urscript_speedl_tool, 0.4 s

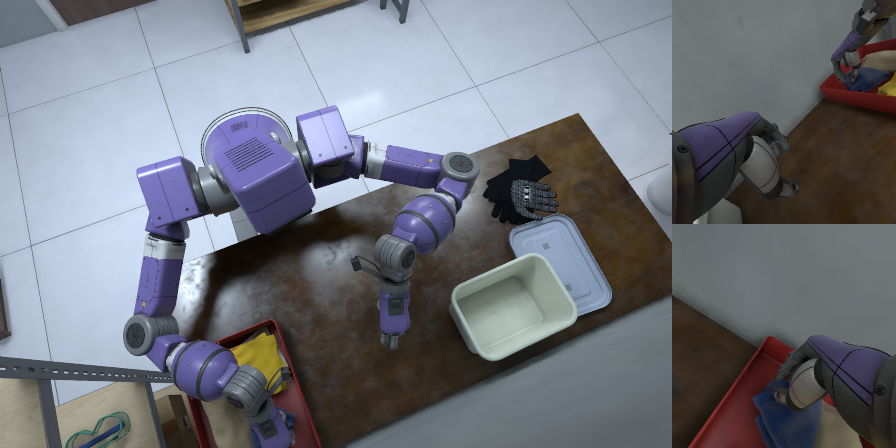R -124 1146 -90, 6 100 0, 37 -2 -93, 7, tips 16 39 123, 24 60 125, 6 61 124, -11 43 55. L 115 1056 138, 1 99 -10, -8 11 99, 44, tips 15 -17 124, 24 -76 125, 7 -76 125, -10 -40 66. Base. Camera 1200, 0 94 35, 100 0 0

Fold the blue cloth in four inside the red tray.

speedl(in_tool([-0.033, 0.000, -0.002, 0.00, 0.00, 0.00]), a=5) # right
rq_move(255) # right
set_thumb([0.000, 0.000, 0.000]) # right
set_index([0.000, 0.000, 0.000]) # right
set_middle([0.000, 0.000, 0.000]) # right
set_ring([0.000, 0.000, 0.000]) # right
speedl(in_tool([0.000, 0.000, 0.000, 0.00, 0.00, 0.00]), a=5) # left
rq_move(138) # left
set_thumb([0.000, 0.000, 0.000]) # left
set_index([0.000, 0.000, 0.000]) # left
set_middle([0.000, 0.000, 0.000]) # left
set_ring([0.000, 0.000, 0.000]) # left
set_base([0.000, 0.000, 0.000])
